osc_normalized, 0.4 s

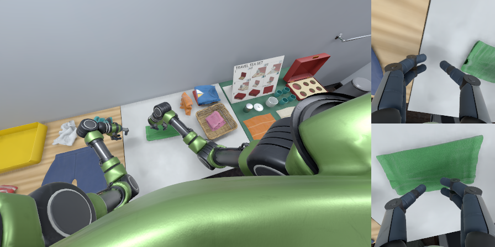R 485 57 868, -1 -8 -100, -13 -99 8, 28, tips 0 -23 145, 12 22 147, -12 22 147. L 488 307 897, 7 0 -100, 21 -98 2, 26, tips 0 22 146, 12 -21 147, -12 -21 147. Base. Camera 93 -16 1682, 42 -12 -90, -27 -96 0

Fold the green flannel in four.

[0.082, 0.326, -0.072, -0.025, 0.007, 0.056, 0.56, 0.000, 0.000, 0.000, 0.000, 0.000, 0.000, 0.000, 0.000, 0.000, 0.044, 0.102, 0.032, -0.002, -0.059, -0.029, 0.59, 0.000, 0.000, 0.000, 0.000, 0.000, 0.000, 0.000, 0.000, 0.000, 0.000, 0.000, 0.000]
